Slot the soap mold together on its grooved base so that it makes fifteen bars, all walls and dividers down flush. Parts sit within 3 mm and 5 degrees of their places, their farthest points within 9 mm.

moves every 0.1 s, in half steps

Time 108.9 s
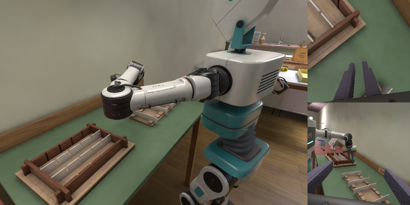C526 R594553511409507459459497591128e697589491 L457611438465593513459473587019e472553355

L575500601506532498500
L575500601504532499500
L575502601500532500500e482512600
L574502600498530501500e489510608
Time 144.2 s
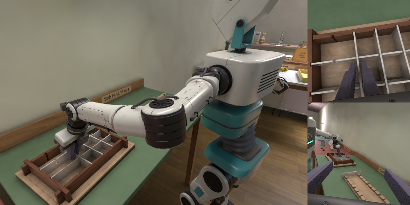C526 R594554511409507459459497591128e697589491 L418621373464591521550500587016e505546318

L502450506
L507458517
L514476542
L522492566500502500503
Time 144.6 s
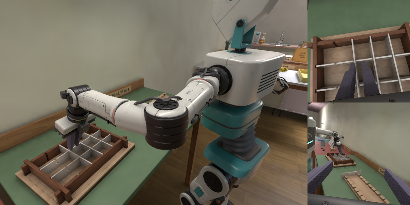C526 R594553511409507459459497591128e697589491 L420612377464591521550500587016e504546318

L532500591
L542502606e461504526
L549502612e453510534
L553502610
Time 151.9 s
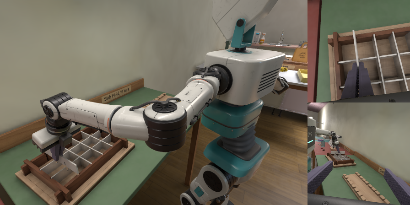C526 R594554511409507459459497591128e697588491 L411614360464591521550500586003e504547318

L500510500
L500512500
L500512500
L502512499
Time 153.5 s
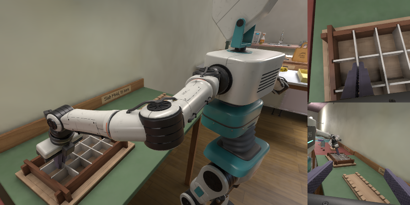C526 R594554511409507459459497591128e697588491 L411624361465591521550500586003e503547319

L500510500
L500510500
hold
hold
L502504499500500500513
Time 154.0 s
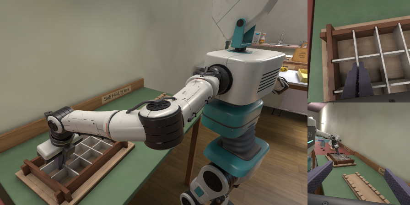C526 R594554511409507459459497591128e697588491 L411625361464591521550500586003e503547319

hold
L502502499
hold
L498498501
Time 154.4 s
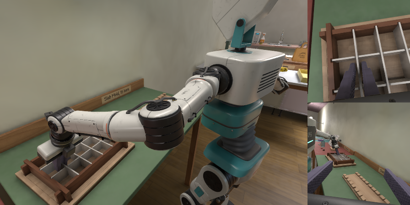C526 R594554511409507459459497591128e697588491 L411625360464591520550500586016e503547319

hold
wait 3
L500492500
L500482500
L500464500
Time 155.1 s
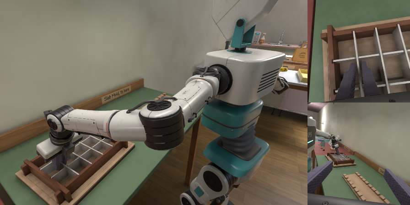C526 R594553511409507459459497591128e697588491 L411623361464591521550500586016e503547319

L500450500e509504494
L504448505
L506456515
L512474540499500498500
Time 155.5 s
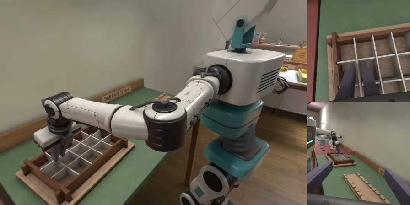C526 R594553511409507459459497591128e697589491 L412612362464591520550500587016e504547318

L519492568499500498484
L526502593499500498500
L533504610499500498500
L535504615499500498500e458508530
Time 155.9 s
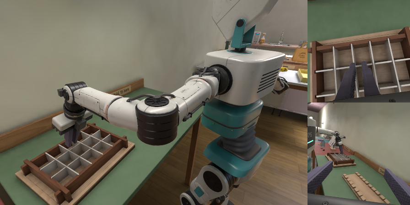C526 R594553511409507459459497591128e697588491 L417612381465592520550500587012e499546321

L536504617499500498500
L535502615499500498500
L533504610500500496500
L528504592
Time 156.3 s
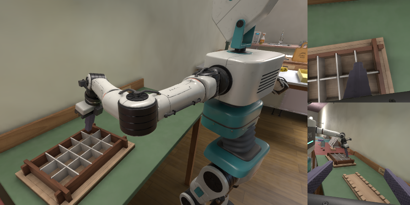C526 R594553511409507459459497591128e697589491 L425612406467592519550500587000e488547331

L521506569499500498500
L514510540
L505514517
L501514504
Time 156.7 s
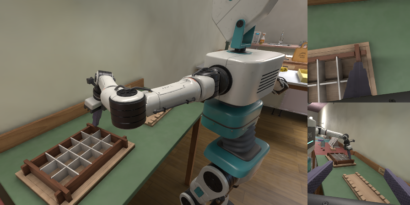C526 R594554511409507459459497591128e697589491 L428615416468593518550500587000e483548337

L500512500
hold
L500502500
L500508500
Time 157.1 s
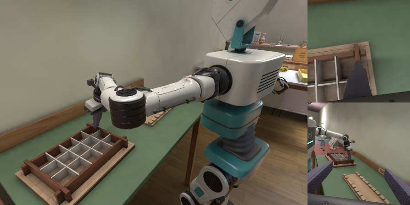C526 R594554511409507459459497591128e697589491 L428616416468593519550500587000e483548337

L500516500
L500516500
L499518498
L499520498
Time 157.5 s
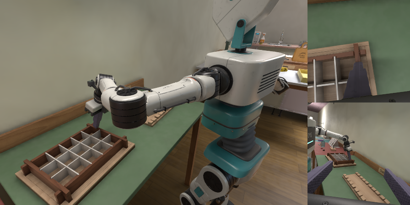C526 R594553511409507459459497591128e697589491 L428617416467592519550500587000e483548337

L499524498
hold
L499522498
L499516498
L499508498
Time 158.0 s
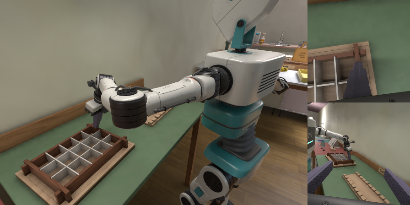C526 R594554511409507459459497591128e697589491 L428617416467593519550500587000e483548337

L500494500
L500480500
L500480500
hold
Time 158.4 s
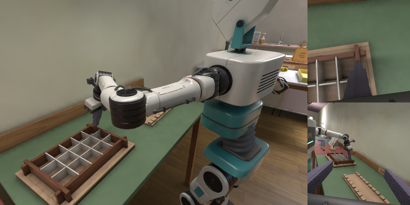C526 R594553511409507459459497591128e697589491 L428614416468593519550500587000e483548337

hold
L500500500
L500498500
L500488500
L500476500
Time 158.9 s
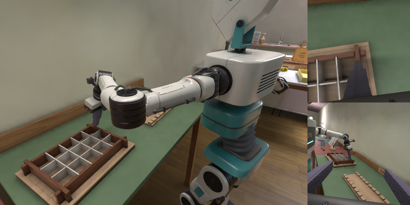C526 R594553511409507459459497591128e697589491 L428613416468593519550500587000e483548336

L500454500
L502432499
L509418494
L518416486500500500540
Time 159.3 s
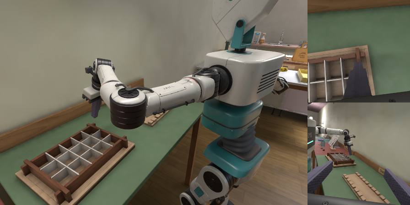C526 R594554511409507459459497591128e697589491 L429600416468593519550500587000e483547336

L535428475500500500540
L550444465500500500540
L559458459500500500540e531504464
L561468458499500498540e533510463
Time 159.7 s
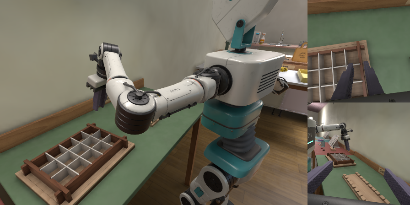C526 R594554511409507459458497591128e697589491 L439586409467592519550500587036e489547330

L554476463499500498524e529510471
L542482470
L526490483
L512494493
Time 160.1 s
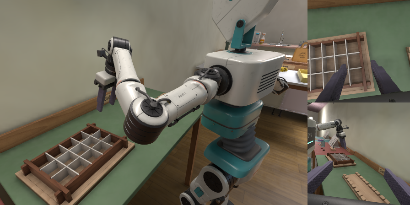C526 R594553511409507459459497591128e697589491 L448582402467593519550500587060e495549325

hold
hold
hold
hold
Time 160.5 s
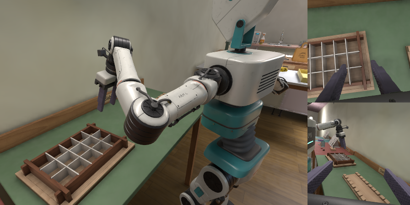C526 R594553511409507459459497591128e697589491 L449582402468593519550500587060e495549325

hold
hold
hold
hold
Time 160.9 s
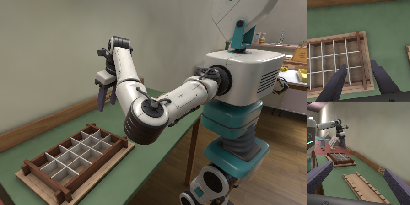C526 R594554511409507459459497591128e697589491 L449582402468593519550500587060e495549325

done
